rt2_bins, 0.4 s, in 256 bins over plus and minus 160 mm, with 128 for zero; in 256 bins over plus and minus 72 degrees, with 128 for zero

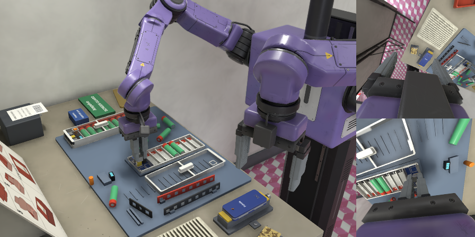R 533 -179 859, 0 -1 -100, 99 -16 0, 13. L 522 256 1067, 0 0 -100, 27 -96 0, 94. Base. Camera 990 600 1505, -52 -68 -51, -80 61 0

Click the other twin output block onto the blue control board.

0 128 131 127 127 128 132 255 128 128 128 128 128 128 0 128 128 128
